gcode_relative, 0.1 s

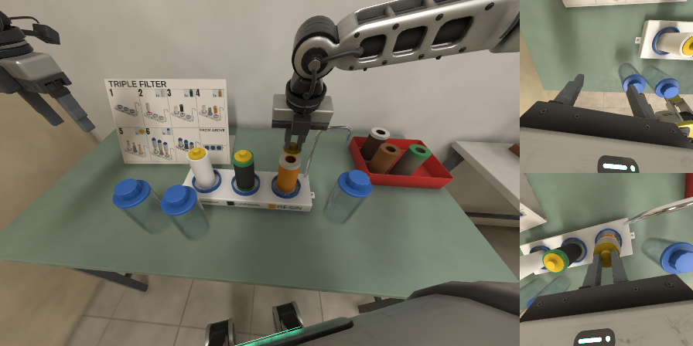R 433 -169 221, 20 -6 -98, -29 -96 0, 18. L 518 307 292, 0 0 -100, -47 -89 0, 77. Base. Head -12 48. Camera 117 -16 490, 66 -14 -74, -21 -98 0

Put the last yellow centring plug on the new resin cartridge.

T1 G91 G1 X-0.1 Y0.0 Z-0.7 A0.0 B0.0 C0.0 S0.4
